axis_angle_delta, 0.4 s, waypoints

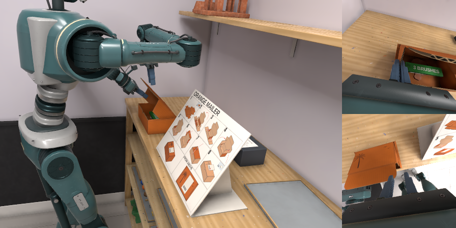R 401 -17 1077, 16 -6 -99, -32 -95 0, 28. L 487 176 940, 77 -25 -59, -33 -95 -2, 2. Base. Camera -246 -1032 1408, 56 74 -37, 81 -58 8

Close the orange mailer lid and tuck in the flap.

right position: 3.3 9.1 -2.4; rotation: 0.40 0.91 -0.04 3.6
left position: 0.0 0.0 0.0; rotation: -0.40 -0.91 0.09 0.6; gripper: 0.3
base: 0.0 0.0 0.0
